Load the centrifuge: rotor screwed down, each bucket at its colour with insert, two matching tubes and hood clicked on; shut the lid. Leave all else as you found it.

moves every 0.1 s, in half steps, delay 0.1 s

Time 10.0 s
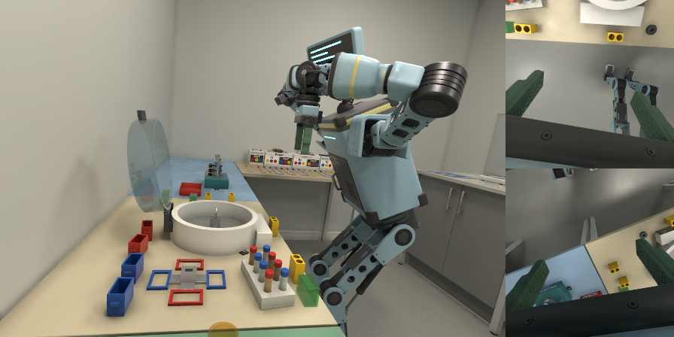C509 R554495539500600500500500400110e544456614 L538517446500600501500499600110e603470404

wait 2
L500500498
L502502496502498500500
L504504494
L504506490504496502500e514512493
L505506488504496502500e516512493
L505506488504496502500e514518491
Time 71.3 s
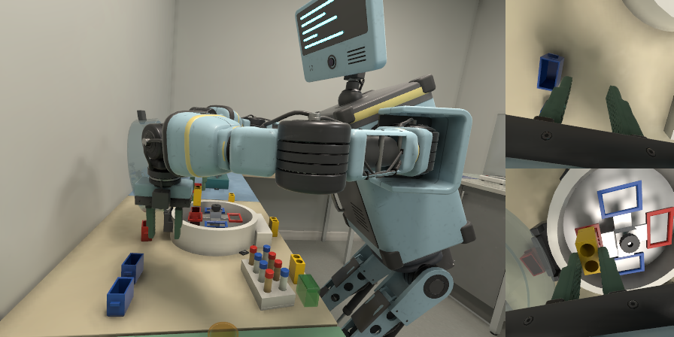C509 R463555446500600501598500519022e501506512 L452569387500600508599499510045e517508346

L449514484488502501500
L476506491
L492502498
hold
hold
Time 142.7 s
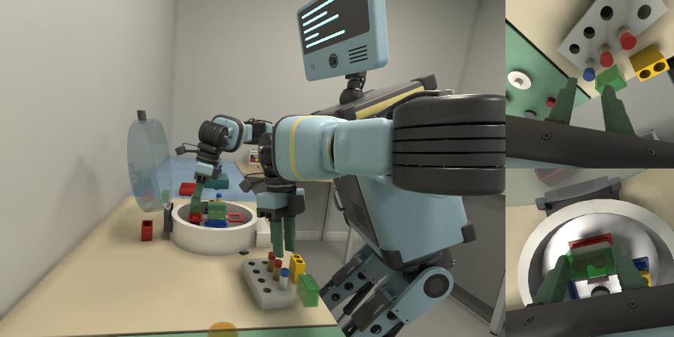C509 R462564445481598497482500598051e501509518 L524564378515598487567500574032e550500317

L496500500
R498524500
R500510500
R500498500
R500488500500500500500
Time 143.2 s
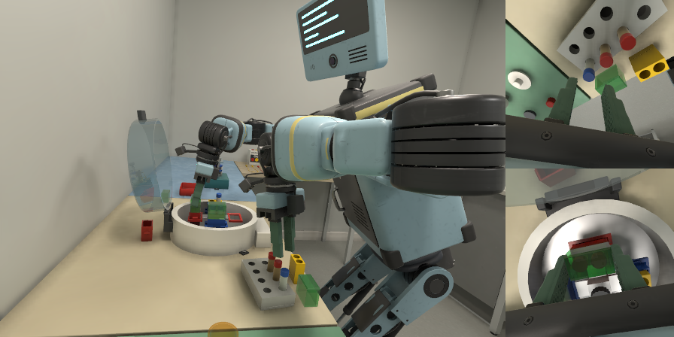C509 R462564445481598497482500598051e501508518 L524565378516598487567499574032e550500317

R500486500
R500488500
hold
hold
hold
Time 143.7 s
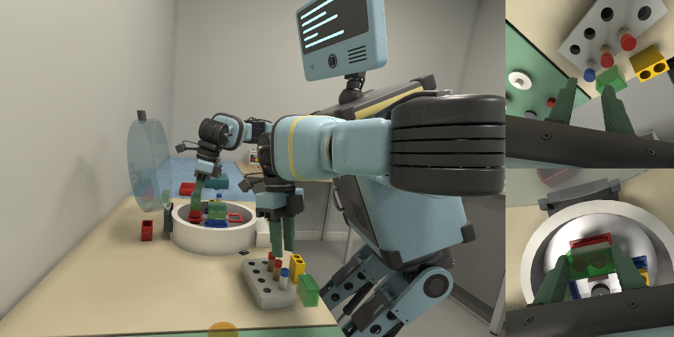C509 R462562445481598497482500598051e501507518 L524564378515598487567499574032e550500317

L504518496
L506536494
R500504500 L508550492
R500508500 L508552492
R500510500 L506538494
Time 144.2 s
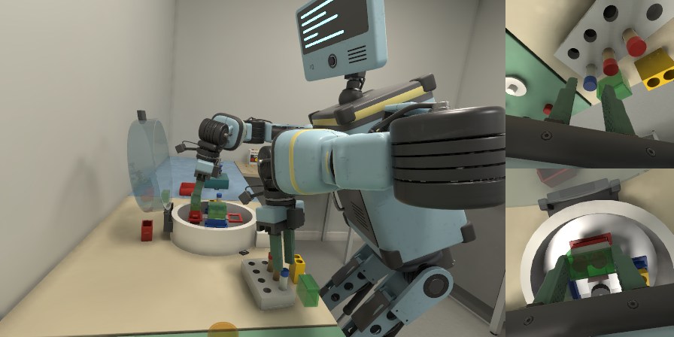C509 R462562445481598497482500598051e501508518 L525573377516598487567499574032e550503316

R500506500500500500512 L504520496500502500482
hold
L500502500500500500500
hold
R500498500
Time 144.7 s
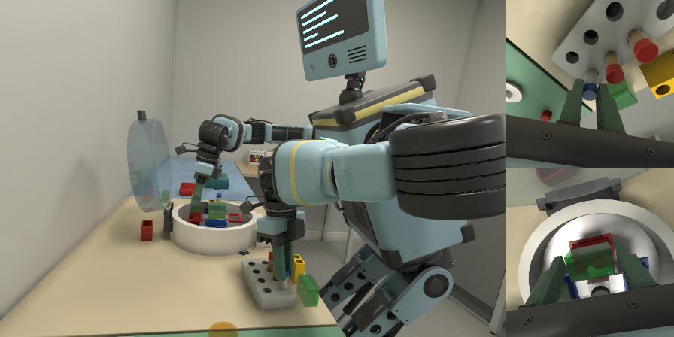C509 R462563445481598497482500598063e501508518 L525576376516598487567499574017e551505316

R500484500 L500498500500500500496
R500464500 L500494500
R500442500 L500482500
R500430504500500500503 L500464500
R493448522500500502500 L500432500e510472494
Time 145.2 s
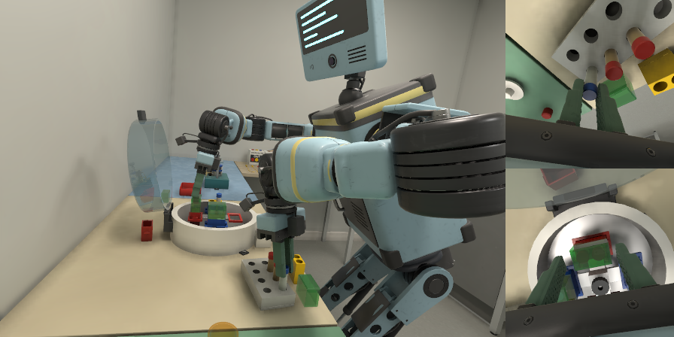C509 R462554445481598497482500598063e501505518 L525574376516598487567499574017e551504316

R484480547500500504500e502484544 L498408504500498500500e506462498
R472506579498500506500 L489412521500494500500
R463516604498500508500 L476428541500490500500
R459528618498500508500 L459454570500480498500
R457526620498500508500 L444470593500472498500
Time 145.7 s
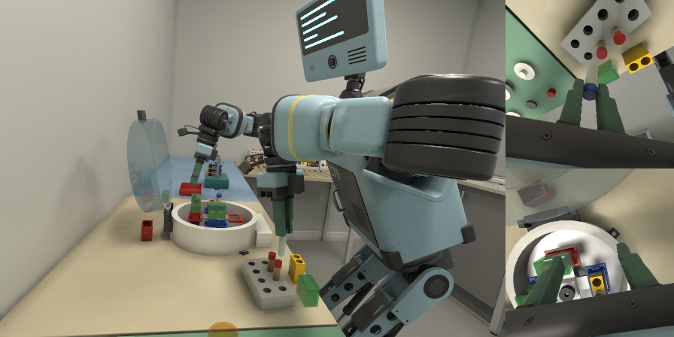C509 R454553467475597495482500598066e503503538 L521552384516598488561499580017e544494321

R457526620498500508500 L437478605500470500500e398466583
R457526620498500510500 L435478609500468500500
R459524620498500510500 L437476609500468500500
R459524620498500510500 L437476609502468502500
R457524620498500510500e537510562 L435476607502468502500e440480595
